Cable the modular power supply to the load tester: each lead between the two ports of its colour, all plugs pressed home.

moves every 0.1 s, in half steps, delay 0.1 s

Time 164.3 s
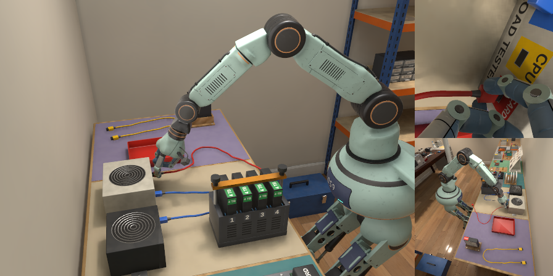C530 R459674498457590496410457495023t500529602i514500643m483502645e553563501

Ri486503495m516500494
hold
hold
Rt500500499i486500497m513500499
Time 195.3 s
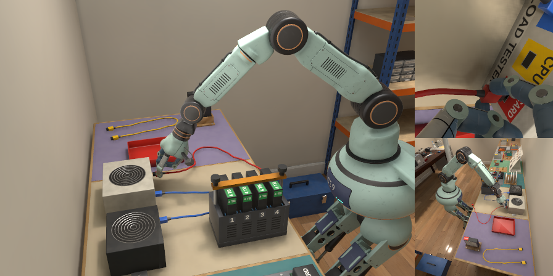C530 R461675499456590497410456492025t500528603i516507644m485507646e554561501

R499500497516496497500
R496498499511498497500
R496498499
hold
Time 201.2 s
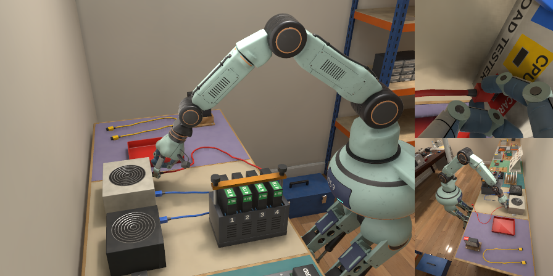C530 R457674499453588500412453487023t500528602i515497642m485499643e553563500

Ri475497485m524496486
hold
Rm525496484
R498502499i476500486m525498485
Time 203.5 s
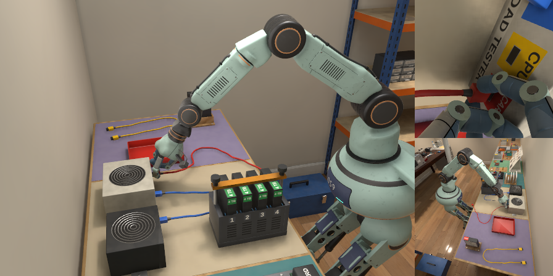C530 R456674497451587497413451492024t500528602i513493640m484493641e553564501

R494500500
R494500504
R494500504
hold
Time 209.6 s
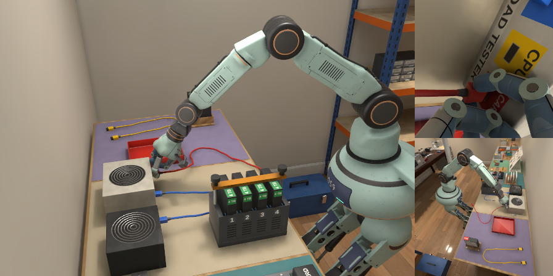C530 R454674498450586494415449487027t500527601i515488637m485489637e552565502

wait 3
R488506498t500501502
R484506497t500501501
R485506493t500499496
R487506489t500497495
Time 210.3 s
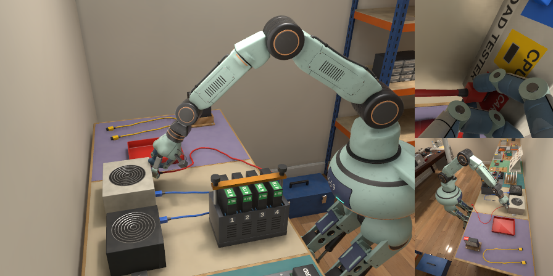C530 R454674498449586494415449487028t500528599i515488636m485489637e552565502

Rt500495498
Rt500499500m528506487
R487504500
R489504503
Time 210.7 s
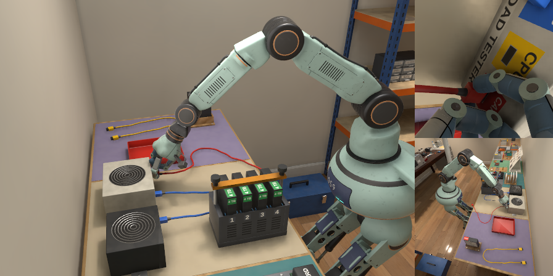C530 R453674497450586494415449486026t500525597i514488636m485487637e551565501

R489504503
hold
hold
R487504500499496502500
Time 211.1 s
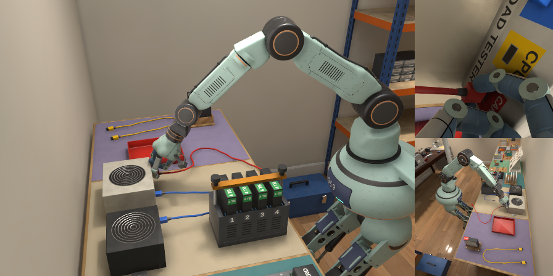C530 R453674497450586494415450486027t500526597i514488636m485488637e551565502

R485504499501492504500
R484504499500490506500
R483504501500492506500
R483504501501494504500
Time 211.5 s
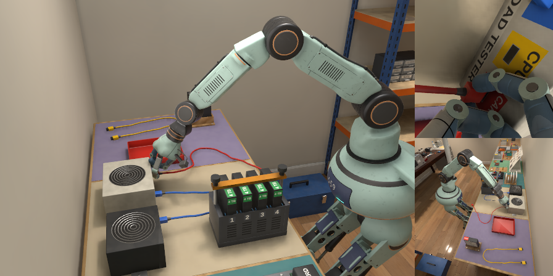C530 R453674497448585491417447481028t500526597i515487636m485487636e551565503

hold
R485502499499500502500
hold
hold
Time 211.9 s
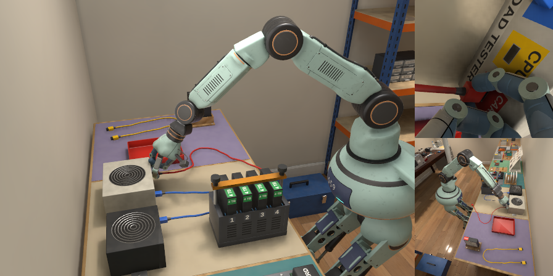C530 R453674497448585490418447481028t500526597i515487636m485487636e551565503

Rt500502506i479510498m520510498
Ri472506486m527506486
Rt500502506m527504484
Rt500500503i472504484m527504484
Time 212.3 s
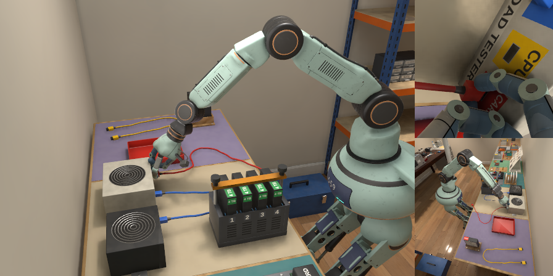C530 R453674498447584490418446481027t500528598i515489638m486489638e551565503

Rt500498500
Rt500496497
Rt500495498i472505485
hold
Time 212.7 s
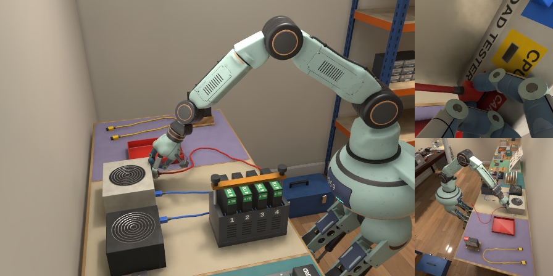C530 R452674497447584490418446481026t500524596i515487637m486488637e551565503

Rt500504506
hold
Rt500505506
Rt500503506
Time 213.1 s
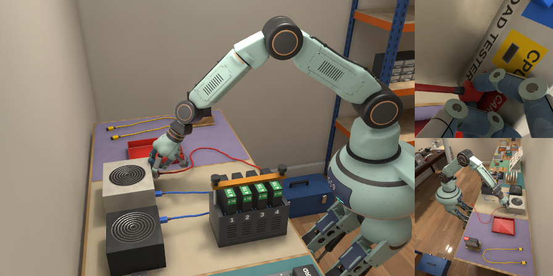C530 R452674497447584490418446481028t500528597i515488637m486489637e551565503

Rt500501508
R486504497t500499510
R482504498
R480504497
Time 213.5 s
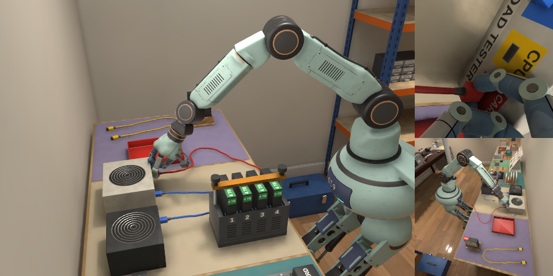C530 R453674497446583489419445481028t500529598i515488637m486489637e551565503

R478504497501500498500t500498502
Rt500495499
Rt500494499
Rt500494499
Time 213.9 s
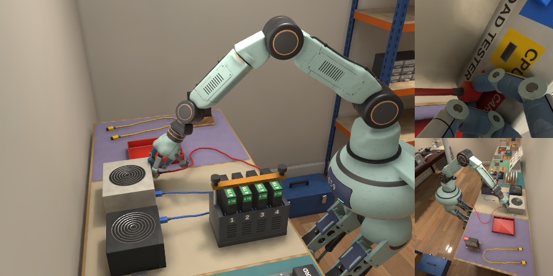C530 R452674497446583489419445481027t500525597i515486636m485487636e551565503

Rt500496498
Rt500503503
R490506499
R496506501
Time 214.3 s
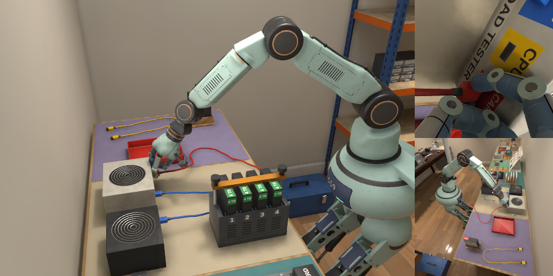C530 R452674497446584490418445481026t500524598i515486636m485487636e551565503

R501506503
R504506501t500504501
R504504501t500503497i472504485
Rm528502484
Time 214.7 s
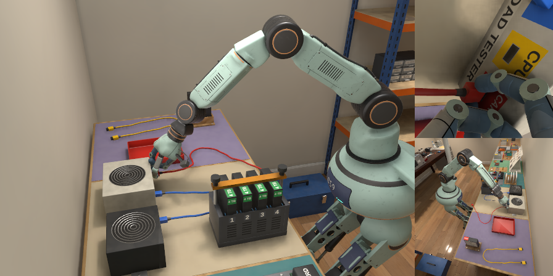C530 R453674497446584490418445481026t500528599i515491638m485491638e552564503

Rt500501501
Rt500500505i472501483m528500483
Rt500500506i493503498m507503498
Ri511507499m489507499
Rt500498503i511507498m489507498
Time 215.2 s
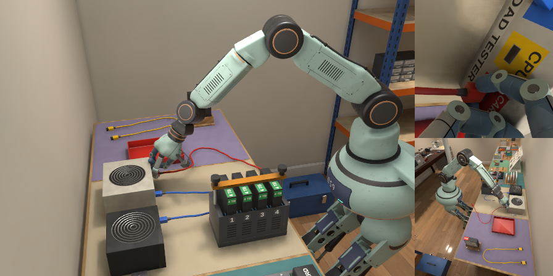C530 R453674498447584490418446481027t500529600i515491638m485492638e552564503

Rt500497502i511507498m489507498
Rt500495500i512508498m488507498
Rt500494499i515511502m486509500
Ri519515506m482511503
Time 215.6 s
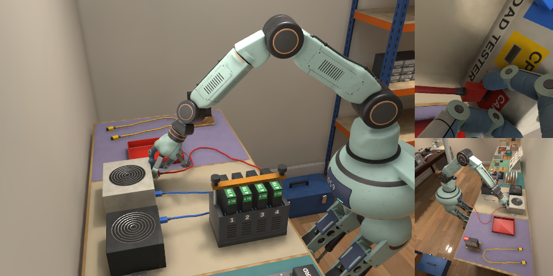C530 R453674498447584490418446481037t500526601i525495633m472499635e552564503

Rt500501498i519519508m483510506
Rt500504500i512519508m493505506
Rt500505501i504520508m505499506
Rt500503502i496520507m511494501
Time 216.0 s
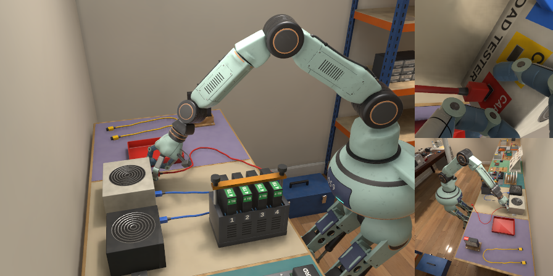C530 R454674498447584489419446480055t500526599i536499637m456509641e552564503

Rt500502502i491518507m511493498
Rt500501502i489516507m517490494
Ri486515505m516493494
R501504504501504496500i485515502
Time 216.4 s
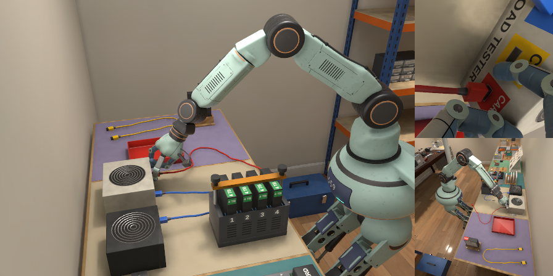C530 R454674497447584488419445479046t500528602i533499642m468500640e552564503

R509506509500504494500i486515498
R516506510501504492500i493514496m502499499
R520504509501502490500i505509496
R523506508502500488500i515498495
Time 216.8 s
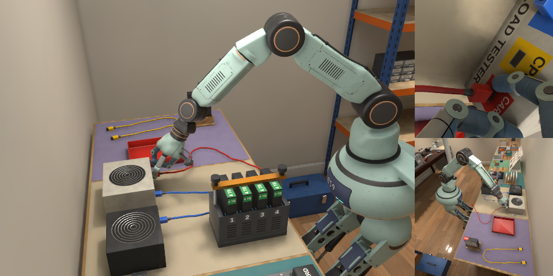C530 R457674498450586489417449479034t500528602i520511640m476497636e553563504

R525506508500500487500i513493500
R521508507501500492500i501497505
R519508506500498494500i489500505
Ri488503505
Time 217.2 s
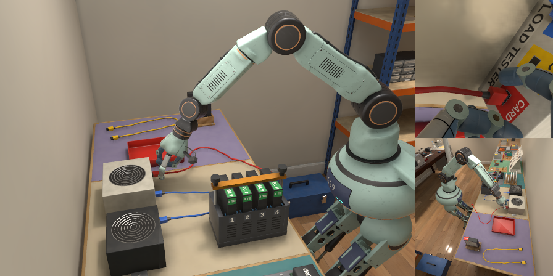C530 R462676500456589489413455478041t500528603i532508641m476497636e554562504

Ri493503504
R500500500i497503503
hold
Ri496499501m512507504
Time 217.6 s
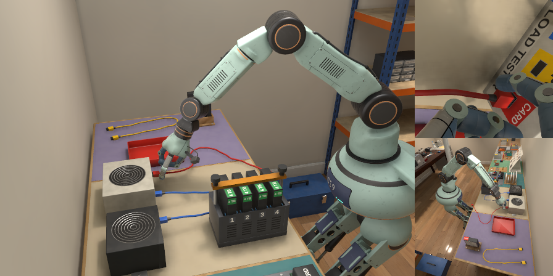C530 R463676500457590489413456477036t500528603i522511646m476497636e554562504

Rm512510506
Rm509510506
Rm499507506
Rm496504505
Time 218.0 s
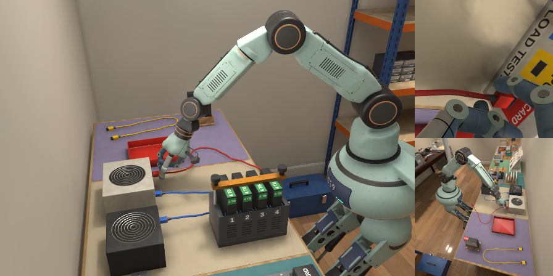C530 R463676500458590489413456477027t500528602i519510647m486507642e554562504

hold
hold
hold
hold
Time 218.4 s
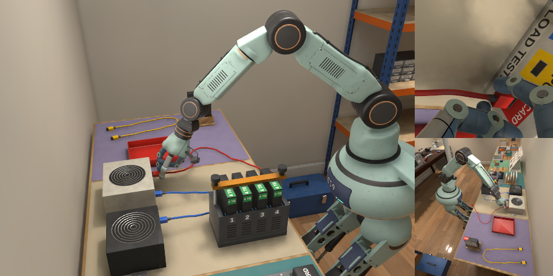C530 R463676500457590489413456477031t500528603i519510647m482510647e554562504

hold
Ri493497500m506497500
hold
hold
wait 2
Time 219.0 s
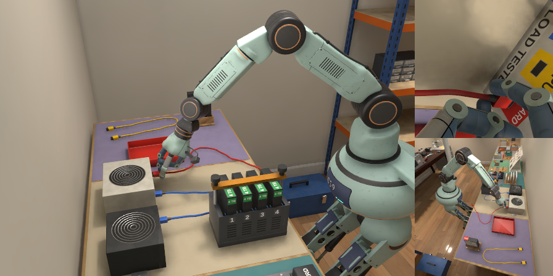C530 R463676500457590489413456477022t500528603i513507647m487507647e554562504

hold
hold
Rm502499500
Rm503499499
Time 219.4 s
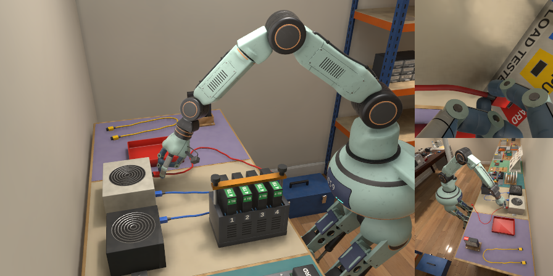C530 R463676500457590489413456477022t500528603i512507647m487507647e554562504

hold
hold
Ri499501499
Rt500500497i498502499m502501499
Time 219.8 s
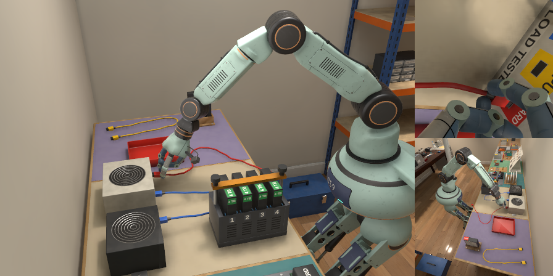C530 R463676500458590489413456477020t500528602i512506647m489506646e554562504

R496500499t500500498i498503499m501502500
R494500498m501503500
R494500498t500500501i498504500m500504500
Ri498505501m500505501
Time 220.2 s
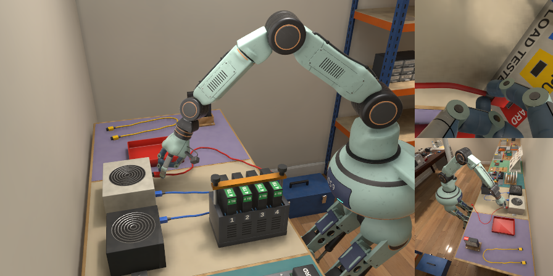C530 R463676500458590489413456477020t500528601i512506646m489506646e554562504

Rt500499498i498507502m499506501
hold
hold
R494498498499500504500
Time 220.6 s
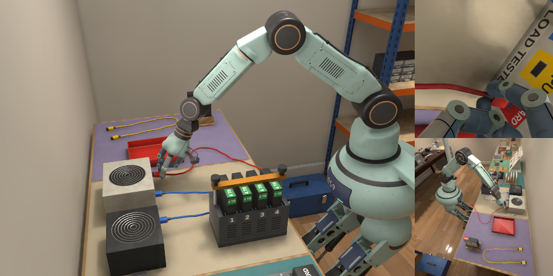C530 R463676500458590489413456477020t500527599i510506647m487507646e554562504

R494496498500500506500
R496496499499500508500
R496496499499500508500
R494496500497500508500
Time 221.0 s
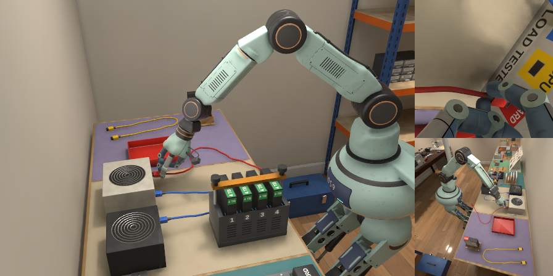C530 R463676500454588488415452478020t500527599i510506647m487507646e554561504

R494494500497500508500
R496496501500500506500
Ri503503500m503501500
Rt500500499i505504500m504501501
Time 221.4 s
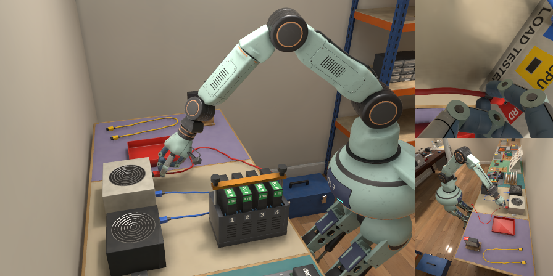C530 R463675500450586487417449478019t500527599i510505646m487506646e555560505

R494500498i505505500m506501500
Ri504507501m505503501
Ri502508502m504506500
Rt500500501i497508502m501509501
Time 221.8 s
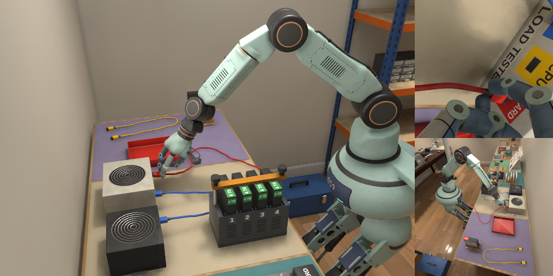C530 R462675500450586487417449478019t500527598i515506646m491504646e555560505

hold
hold
hold
hold
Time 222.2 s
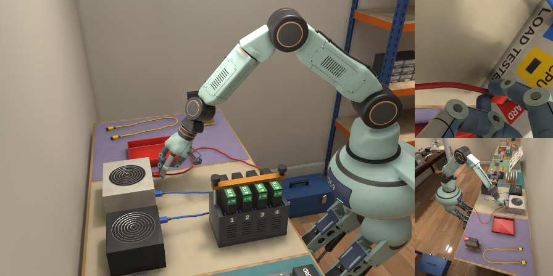C530 R463675500450586487417449478019t500527599i513507647m491505646e555560505

hold
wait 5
R492502497
R491502497
R491502497t500501502i498500500m496503501
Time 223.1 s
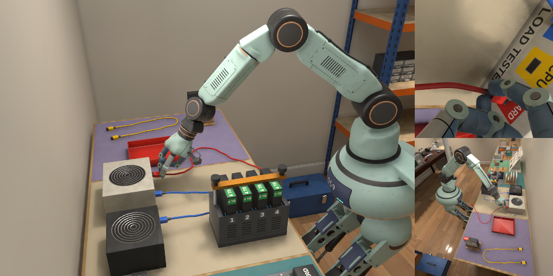C530 R463675500450586487417449478019t500527599i513507647m491505646e555561504

R490502499i497500500m494504501
Rt500500499i497501500m495506501
Rt500499498i498505501m495509502
Ri500509502m497513503
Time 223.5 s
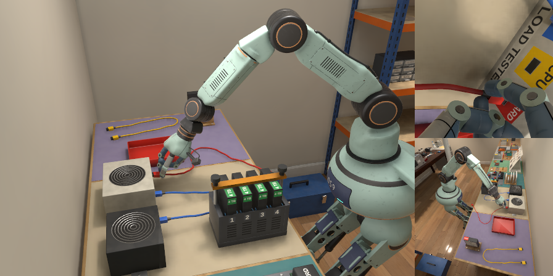C530 R462676499450586487417449478018t500528599i510503645m487503645e555561504

Ri503512503
hold
R492500497
R491498495
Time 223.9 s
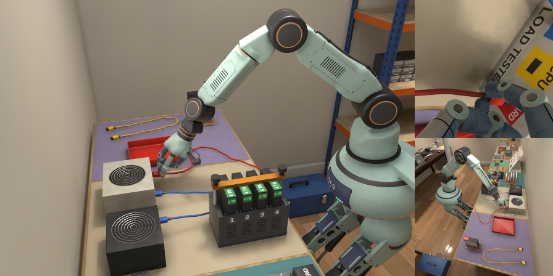C530 R462676500450586487417449478021t500527598i511507647m485506646e555561504

R491496495t500501502i500496499m504502501
R492496493i499489497m504502501
R492496493t500501503i496487496
Rt500501503i498495498
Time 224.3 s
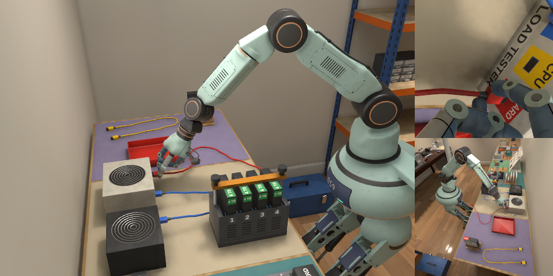C530 R461675499450586487417449478022t500528600i513506647m485500646e555561504

Rt500500502i499501500
Ri500507502
Rt500499498i500511502
Ri501511502
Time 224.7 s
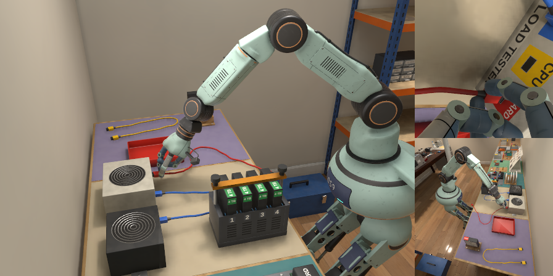C530 R461675499450586487417449478021t500528602i512506647m485499646e555561504

R497502497500492500500t500500497i500509501
R497500497500484500500t500500499i500503500m503507500
R499500497502480501500i499496499
R499502497506480502500t500500501i500493499
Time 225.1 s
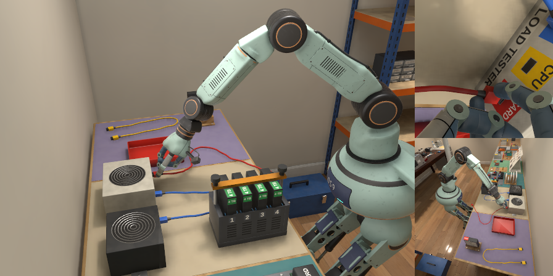C530 R461674499451586484419449472025t500528600i512515648m485499646e555561505

R499502497508482501500t500500502i500493499
R497502495510486501500
R497502495512490502500t500500502
R497502495514496503500i498497499
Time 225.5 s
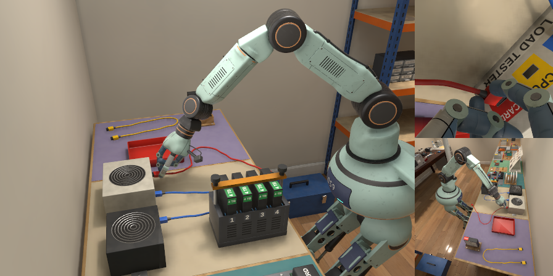C530 R462675499452586484423450460022t500528602i513508647m486498645e555561505

R497502495514498503500t500500498
R498502493514498503500i497497499
R496502492511500504500i496498499
R496502494509500503500t500499499i498499499
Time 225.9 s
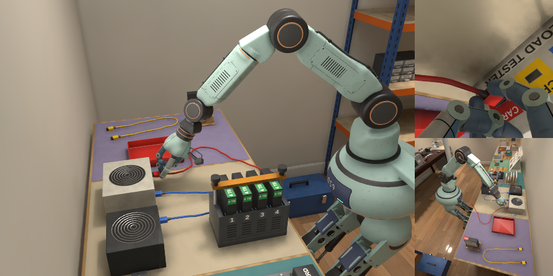C530 R462675499451587493424453455020t500528600i511505646m486498645e555560502

R495500496506498502500i500501500
Ri501503500
Rt500501501i502505501
Ri502506500
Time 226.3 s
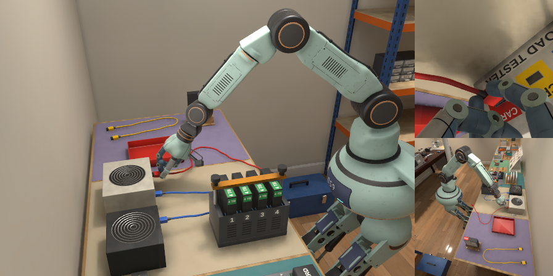C530 R462675499450586495425454453020t500527600i511506646m486497644e555560502

Ri501503500
R497502495504498501500t500499498i500499500
R497502495508498503500i499497500
R498502493509498503500i499497500
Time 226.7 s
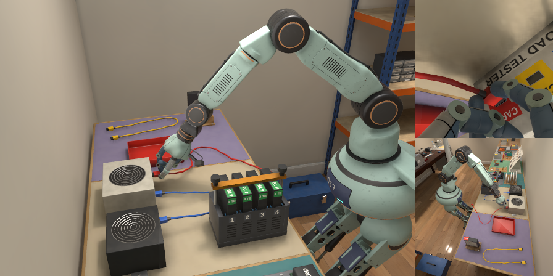C530 R462675499449586497425454452022t500528599i513509647m487497644e555560501

R496502492509498503500
R496502494508496503500
R498502493508496503500
R498502493509498503500t500501501
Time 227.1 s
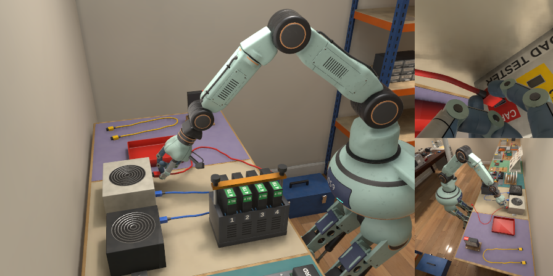C530 R462675499448585502426456448020t500527598i512507647m487497644e555560500

R498504493509496503500
R498504493508496503500t500501502
R498504493508498503500
R498504493509498503500t500499499
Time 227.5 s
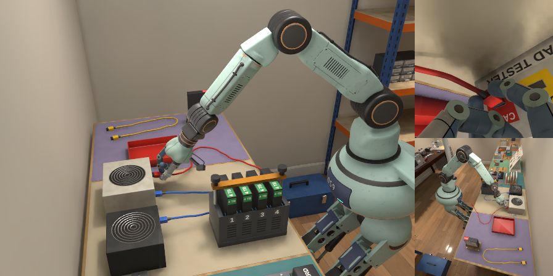C530 R462676499446584507428458445021t500528600i512507647m487497644e555560498

R498502493509496503500
R498502493508496503500t500499498
R498504493508498503500
R496504494506498502500
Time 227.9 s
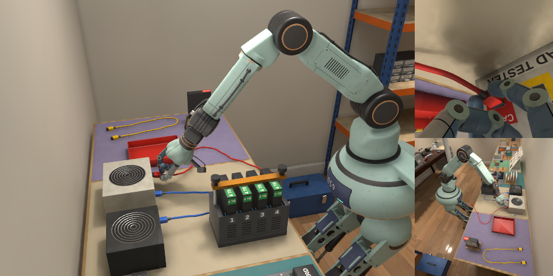C530 R462676499444582512429460441020t500527598i512507647m487497644e555561496

hold
Rt500501501
Rt500501502
Rt500501502
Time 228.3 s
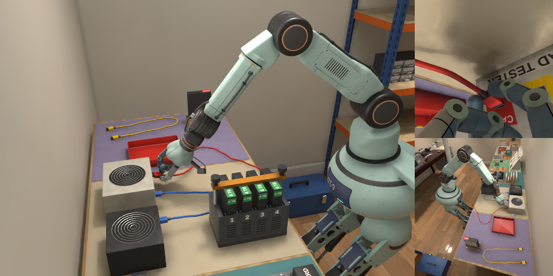C530 R462676499443581513430461440021t500528599i512507647m487496644e555561496

hold
R497502495499498502500t500499499
R497502495499498504500t500499498
R497502495498498506500
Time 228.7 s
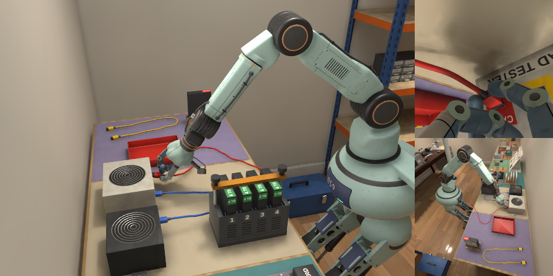C530 R462676499442581513430460440020t500527599i512507647m487496644e555561496

hold
R497500495499498504500
R497502495499498504500t500500501
R497502495499498504500
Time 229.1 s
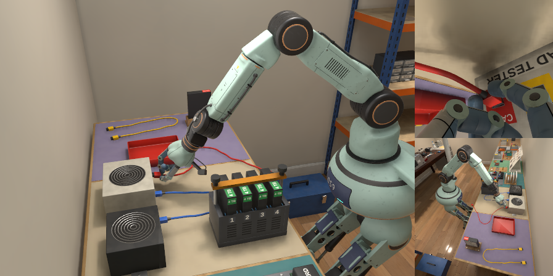C530 R462676499439579512432457441020t500527598i512507647m487496644e555560496

Rt500501502
Rt500501502
hold
Rt500499498
